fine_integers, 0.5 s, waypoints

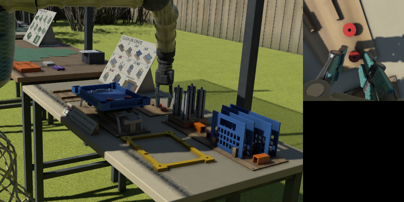R 838 -13 50, 1 -1 -100, 80 -59 2, 38. Base. Camera -112 -1554 562, 48 83 -27, 87 -49 5
83810,-1339,5032,27905,14061,28,3757,0,0,0

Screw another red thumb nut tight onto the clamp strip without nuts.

83933,-1427,3305,27909,14058,22,3759,1,1,-2
